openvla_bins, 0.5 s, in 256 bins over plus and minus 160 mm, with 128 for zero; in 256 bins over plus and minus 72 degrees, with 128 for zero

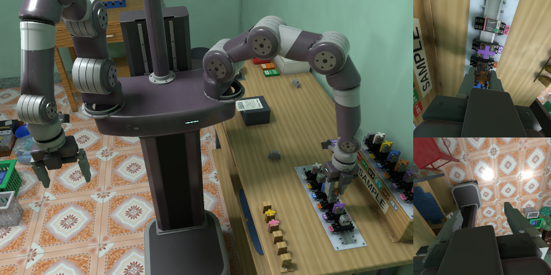R -363 107 912, 3 76 65, -99 13 -10, 94. L 421 175 1155, 3 76 65, -99 13 -10, 33. Base. Camera 985, -3 -76 -65

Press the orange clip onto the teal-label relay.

128 128 128 128 128 128 255 129 140 135 128 128 128 61 128 128 128
